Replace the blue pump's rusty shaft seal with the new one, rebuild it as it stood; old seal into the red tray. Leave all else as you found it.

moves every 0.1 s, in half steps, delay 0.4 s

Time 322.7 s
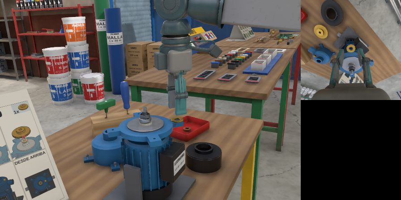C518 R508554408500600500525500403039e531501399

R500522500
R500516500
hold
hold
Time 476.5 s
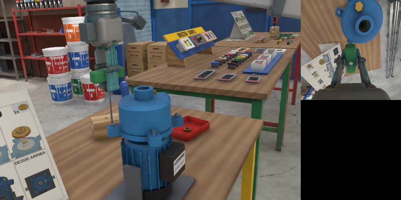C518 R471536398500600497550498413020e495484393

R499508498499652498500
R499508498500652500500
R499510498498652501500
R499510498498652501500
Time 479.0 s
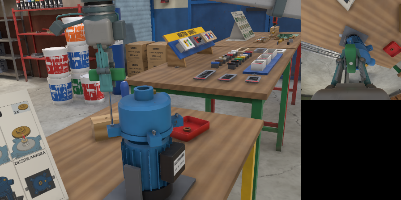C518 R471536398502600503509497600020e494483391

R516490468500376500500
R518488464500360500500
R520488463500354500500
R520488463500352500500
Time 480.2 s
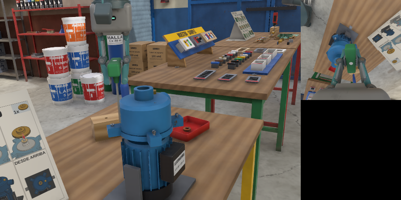C518 R478529385497600501403497475020e505478379

R541500503500350500500
R543500502500352500500
R541500503500356500500
R536500502500374500500
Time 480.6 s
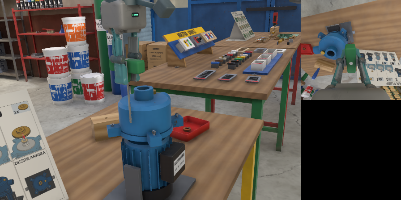C518 R485528384498600498457497410020e510478380

R527500503500400500500
R517500501500436500500
hold
hold
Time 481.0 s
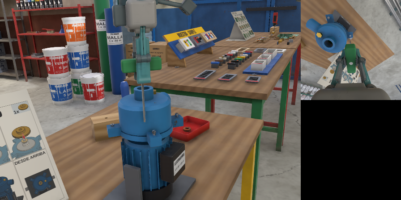C518 R492528384500600497540497408020e516478381

hold
hold
R500502500500466500500
R500504500500432500500
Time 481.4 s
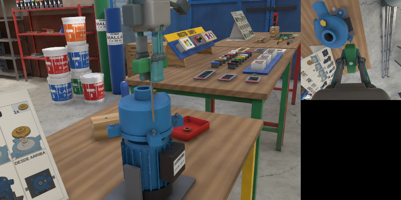C518 R495529385501600497570497428020e518478381

R500508500500404500500
R500510500500392500500
R498510501500386500500
R498508501500384500500
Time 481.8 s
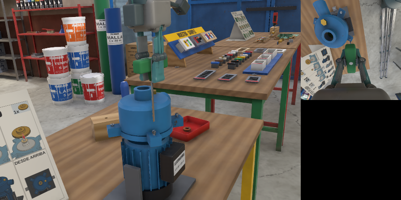C518 R495529385501600497577497436020e517478381

R500508500500384500500
R500508500500384500500
R500510500498384501500
R500510500498384501500
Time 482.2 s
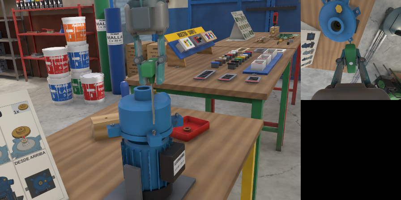C518 R494530385503600498600497494020e516480380

R500508500500390500500
R500508500501402502500
R500506500501434502500
R500508500
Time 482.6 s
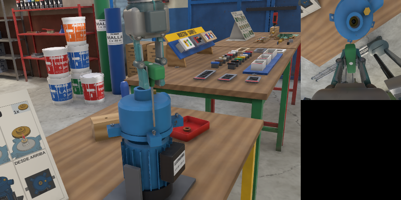C518 R494532385503600500581497558020e516481379

R500508500500488500500
R500512500
hold
hold
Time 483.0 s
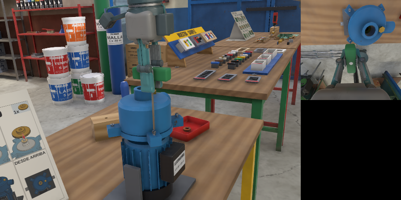C518 R494533385502600502543498590020e517482379

hold
R500504500500534500500
R500504500500572500500
R500504500500610500500
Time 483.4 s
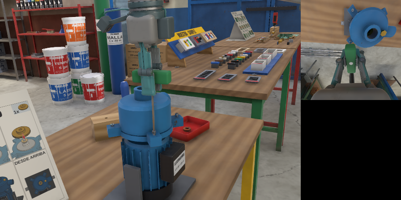C518 R494535385502600502540498592020e517483379

R500504500499632498500
R500504500499644498500
R500504500500650500500
R502504499500652500500
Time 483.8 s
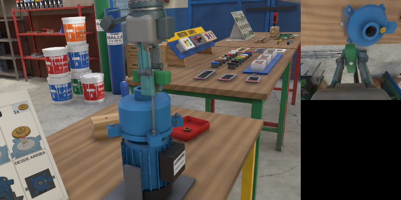C518 R494535385502600501561498580020e517483379

R502504499500652500500
R500504500500652500500
R500504500499652498500
R500504500499652498500
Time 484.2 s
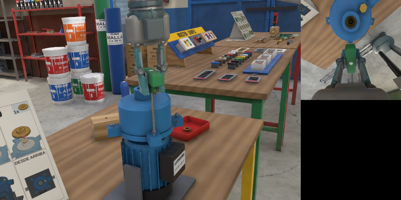C518 R494535385502600499600498509020e517483380

R500504500500652500500
R502504499500652500500
R500504500500652500500
R500504500498652501500
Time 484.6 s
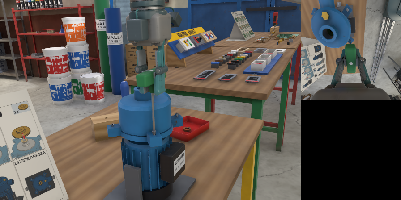C518 R494535385500600498570498429020e518483380

R500504500497652499500
R500504500497652499500
R500504500499652498500
R500504500500654500500
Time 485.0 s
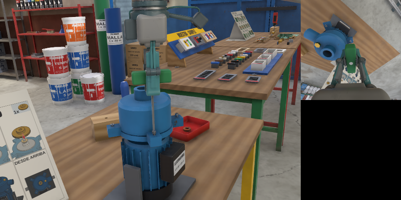C518 R494535385498600498490498401020e519483380

R500504500500654500500
R500504500500652500500
R500504500500652500500
R500504500500652500500
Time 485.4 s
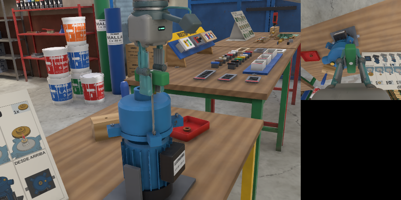C518 R494535385497600500417498444020e520484379

R500504500500652500500
R500504500498652501500
R500504500498650501500
R500504500500638500500
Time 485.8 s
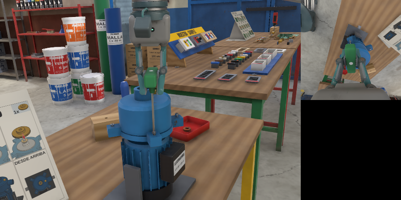C518 R494535385498600503404497529020e519484378

R500502500499618498500
R500492500499578498500
R500484500500534500500
R500482500500476500500
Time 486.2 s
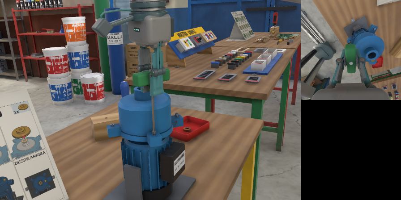C518 R494535385500600503461497592020e518484378

R500488500500426500500
R500496500500388500500
R499500498500366500500
R501500497500356500500
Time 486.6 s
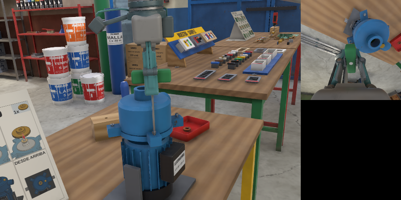C518 R494533385502600502501498600020e517482378

R501498497500350500500
R500498500500350500500
R500498500500350500500
R501500502500350500500
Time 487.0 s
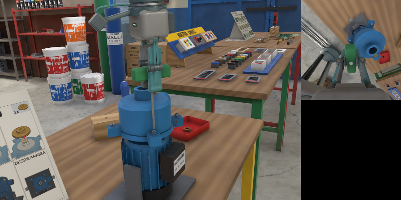C518 R494533385500600503441498581020e518482378

R500500500500350500500
R502500499500350500500
R502500499500350500500
R501500502500350500500
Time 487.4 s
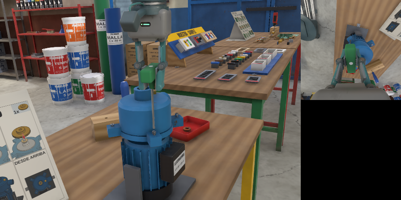C518 R494533384498600502400498506020e519482378

R501500502500350500500
R501500502500350500500
R500500500500348500500
R500500500500348500500
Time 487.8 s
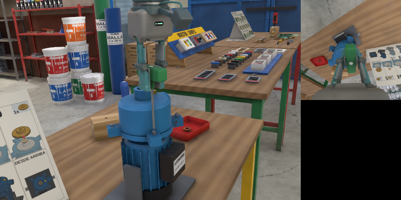C518 R494533384497600499432498427020e520482379

R500500500500350500500
R501500502500350500500
R501498502500350500500
R498498501500350500500
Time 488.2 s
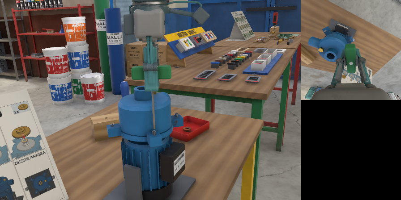C518 R495533385499600497514497401020e519482380

R498500501500350500500
R498500501500348500500
R500500500500348500500
R500502500500350500500
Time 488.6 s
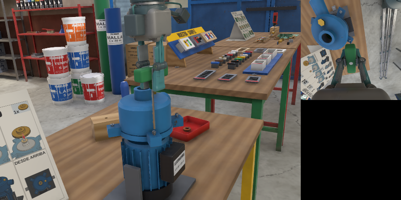C518 R495533385501600497585497447020e517481381

R500504500500354500500
R499504498500370500500
R499504498500392500500
R500508500500430500500
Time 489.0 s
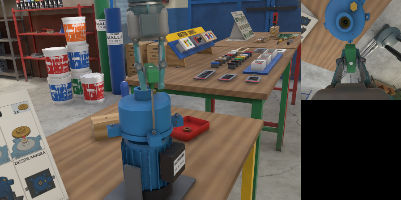C518 R494533385503600499594497533020e516482380

R500514500
R500512500
hold
hold
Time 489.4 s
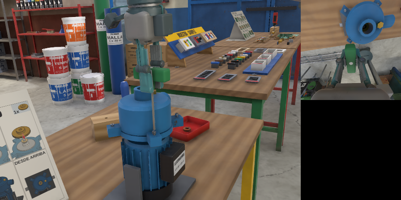C518 R494533385503600501549497587020e516482379

R500502500500500500500
R500496500
hold
hold
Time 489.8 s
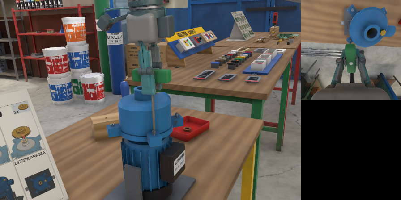C518 R494534385503600502540497592020e516483378

R500504500
R500510500
R500510500
hold
R500504500
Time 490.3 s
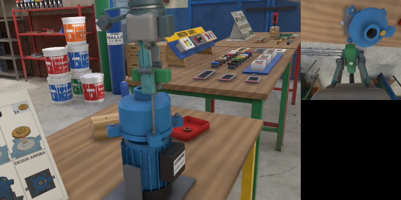C518 R494534385503600502540497592020e517483378

hold
hold
R500504500500534500500
R500504500500570500500
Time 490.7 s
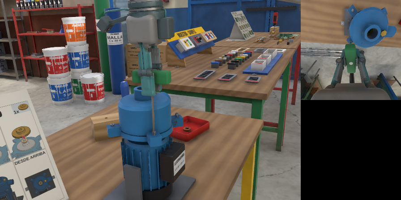C518 R494535385502600502540498592020e517483378

R500504500500608500500
R500504500500632500500
R500504500500644500500
R502504499500650500500
R502504499498652501500
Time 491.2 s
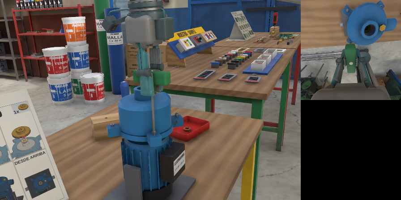C518 R494535385502600501567498574020e517483379

R502504499498652501500
R500504500497652499500
R500504500499652498500
R500504500499652498500
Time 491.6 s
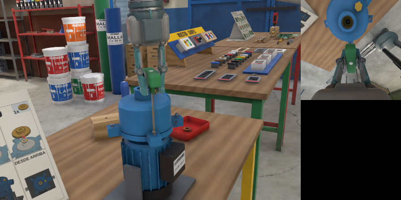C518 R494535385502600499600498498020e517484380

R500504500499652498500
R500504500498652501500
R500504500498652501500
R499504498500652500500
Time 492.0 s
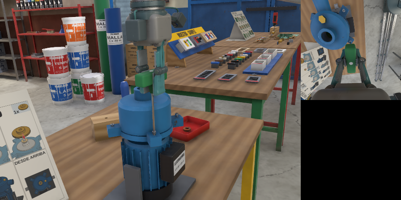C518 R494535385500600498562498422020e518484380

R499504498499652498500
R499504498499652498500
R500504500498652501500
R500504500498652501500
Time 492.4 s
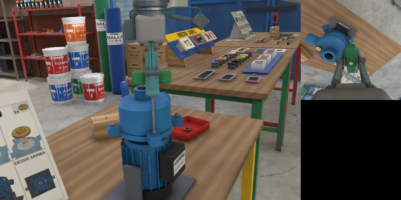C518 R495535385497600499479498402020e520484380

R500504500498652501500
R500504500500652500500
R500504500500652500500
R500504500500652500500
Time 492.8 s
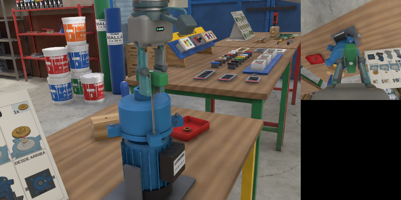C518 R494535385497600501411498454020e520484379

R500504500500652500500
R500504500499652498500
R500504500499650498500
R500504500500638500500
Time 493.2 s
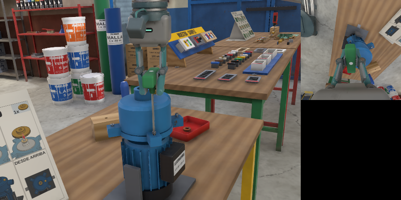C518 R494535385498600503408497540020e519484378

R500502500500618500500
R500492500500578500500
R500484500500534500500
R500482500500476500500
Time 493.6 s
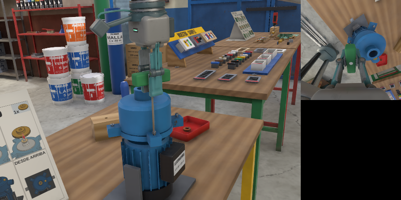C518 R494535385501600503471497596020e518484378

R502484499500426500500
R500496500500386500500
R499500498500366500500
R500500500500356500500
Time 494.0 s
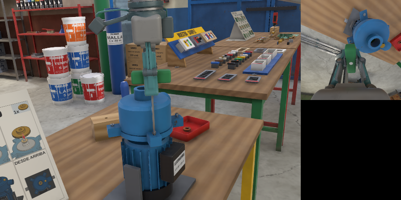C518 R494533385501600503498497600020e517482378

R500498500500352500500
R500500500500350500500
R502500499500350500500
R502500499500350500500
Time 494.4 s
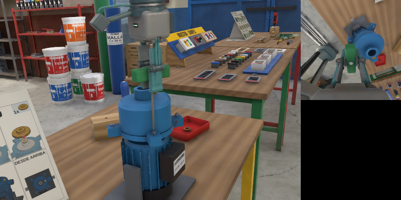C518 R494533385499600503433497574020e518482378

R500498500500350500500
R500498500500350500500
R500500500500350500500
R501500502500350500500
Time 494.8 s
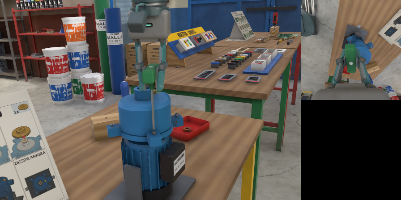C518 R494533384497600501400497495020e520482378

R501500502500348500500
R501500502500348500500
R500500500500350500500
R500500500500350500500
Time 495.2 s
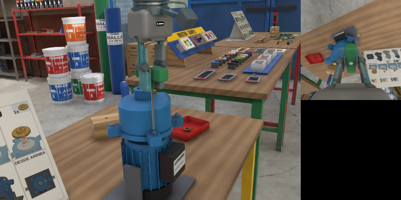C518 R494533384497600499440497420020e520482380

R500500500500350500500
R500500500500350500500
R500500500500350500500
R500498500500350500500
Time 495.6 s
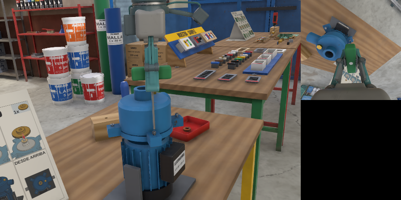C518 R494533385499600497524497403020e519482381

R500498500501348502500
R500498500501348502500
R500500500500350500500
R498502501500350500500
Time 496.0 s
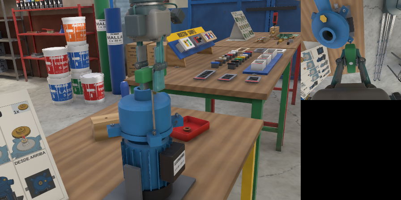C518 R494533385502600497590497457020e517482381

R498504501500352500500
R500504500500368500500
R500506500500392500500
R500510500500432500500
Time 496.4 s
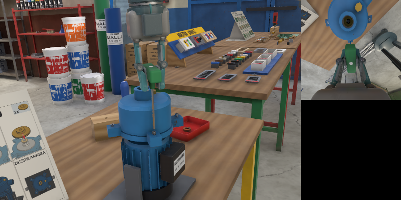C518 R494533385503600500590498543020e516482379

R500514500500466500500
R500512500
R500506500500496500500
hold
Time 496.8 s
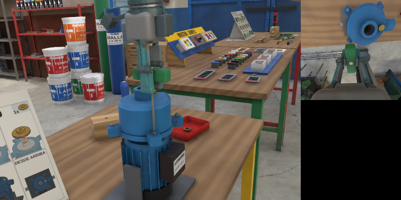C518 R494534385502600501545498589020e517483379

hold
hold
R500502500500536500500
R500502500500572500500
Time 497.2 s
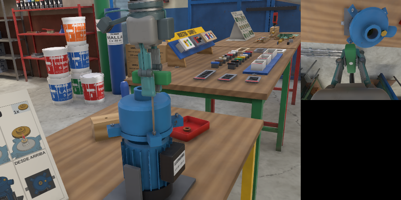C518 R494535385502600502540498592020e517484379

R500502500500610500500
R502504499500630500500
R502504499500644500500
R502502499500648500500
R500502500500650500500
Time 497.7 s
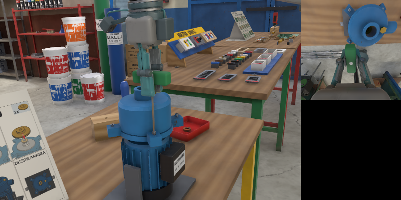C518 R494535385503600501561498579020e517484379

R500504500499650498500
R500504500499650498500
R502504499500650500500
R502504499500650500500
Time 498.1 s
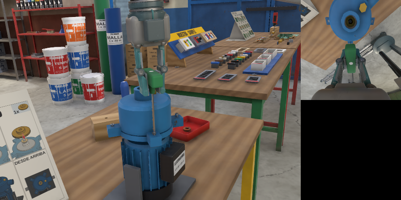C518 R494535385502600499600498508020e517484380

R502504499500652500500
R500504500497652499500
R500504500497650499500
R500504500497650499500
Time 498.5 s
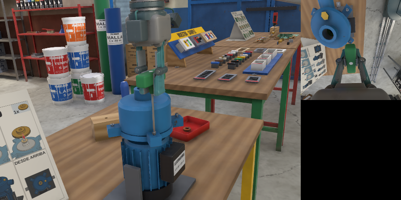C518 R494535385500600498570498429020e518484380

R500502500500650500500
R499504498500650500500
R499504498500650500500
R500504500498650501500
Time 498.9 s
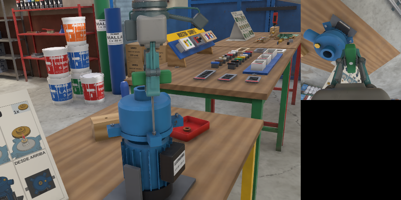C518 R494535385498600498489498401020e519484380

R500504500498652501500
R500504500498652501500
R500504500499650498500
R500504500499650498500
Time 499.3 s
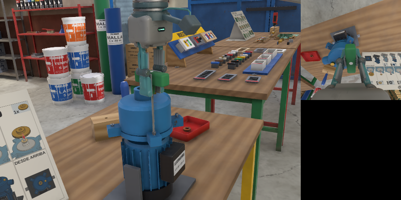C518 R494535385497600501416498445020e520484378

R500502500500650500500
R500502500500650500500
R500504500500648500500
R500504500500636500500
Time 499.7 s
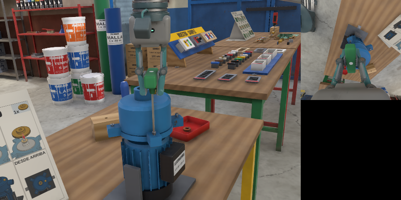C518 R494535385498600503405497530020e519484378

R500502500500616500500
R500492500500578500500
R500484500500534500500
R500482500500476500500
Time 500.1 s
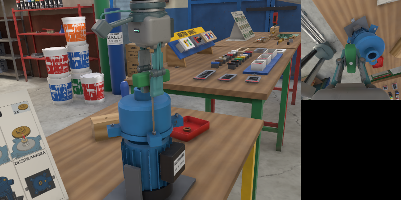C518 R494535385501600503462498592020e518484378

R500488500500426500500
R499496498500386500500
R499498498500364500500
R501498497500354500500
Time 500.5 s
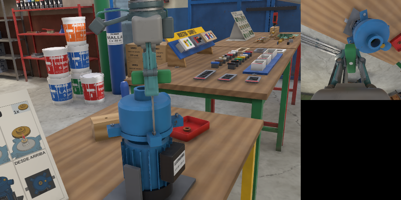C518 R494534385502600502502498600020e517482378

R502500499500352500500
R500500500500350500500
R500500500500350500500
R500500500500350500500
